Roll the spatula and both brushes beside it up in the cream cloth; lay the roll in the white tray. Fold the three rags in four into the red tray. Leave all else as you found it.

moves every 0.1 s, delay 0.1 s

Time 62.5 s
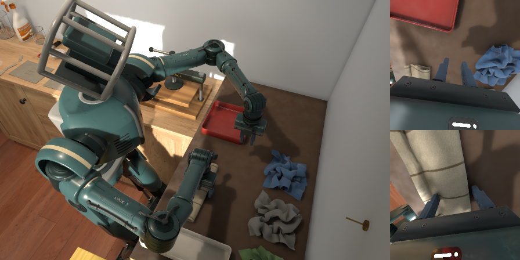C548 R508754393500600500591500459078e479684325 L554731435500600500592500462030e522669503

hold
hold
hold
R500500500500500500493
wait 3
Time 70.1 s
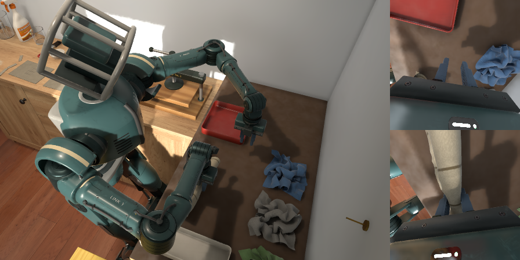C548 R507740389500600500591500459024e478676321 L554731435500600500592500462030e522669503

hold
hold
hold
hold
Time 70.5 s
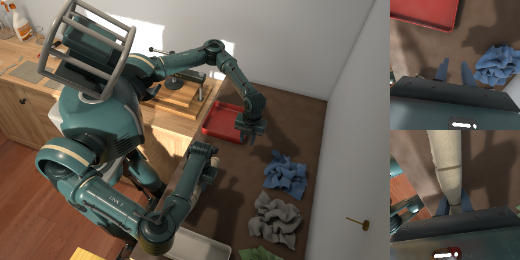C548 R507740389500600500591500459024e478676321 L554731435500600500592500462030e522669503

hold
hold
hold
hold
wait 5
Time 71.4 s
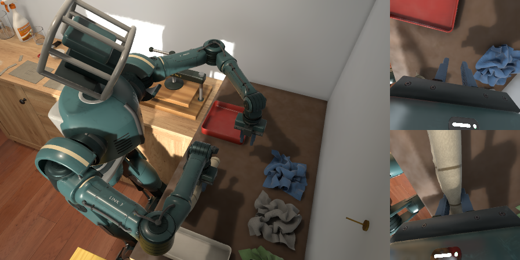C548 R507740389500600500591500459024e478676321 L554731435500600500592500462030e522669503

hold
hold
hold
hold
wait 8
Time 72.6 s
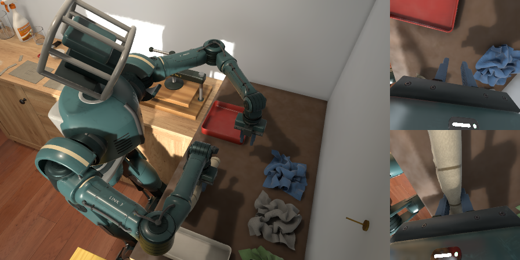C548 R507740389500600500591500459024e478676321 L554731435500600500592500462030e522669503

hold
hold
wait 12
R500497498500496500500
R499495497500491500500
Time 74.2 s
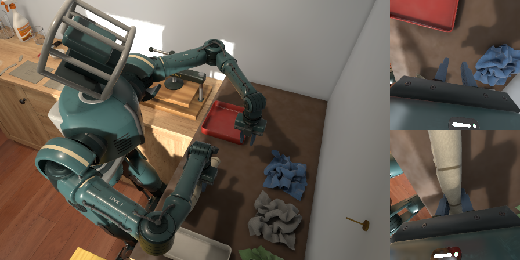C548 R507740389500600500592500460024e478676321 L554731435500600500592500462030e522669503

R499494496500490500500
R499493495500490500500
R499493495500489500500
R498494494500488501500
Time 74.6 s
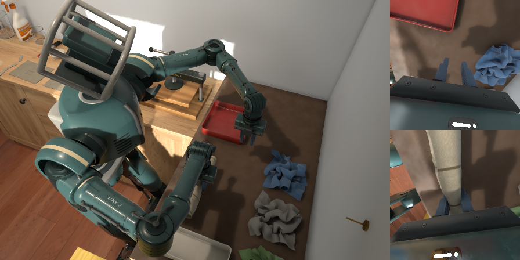C548 R507737387500600500597500475024e477674319 L554731435500600500592500462030e522669503

R498494493500488501500
R498494492500488500500
R498494491500488500500
R498494490500488500500
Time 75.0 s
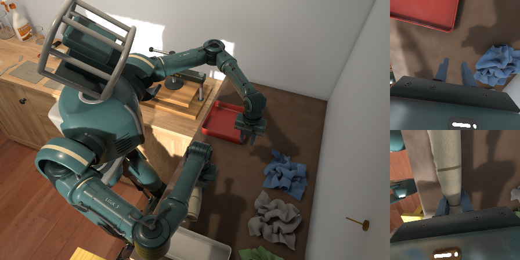C548 R506734384500600500600500495024e475673316 L554731435500600500592500462030e522669503

R497494489500488500500
R497495489500488499500
R498495489501488497500
R498495490501488495500
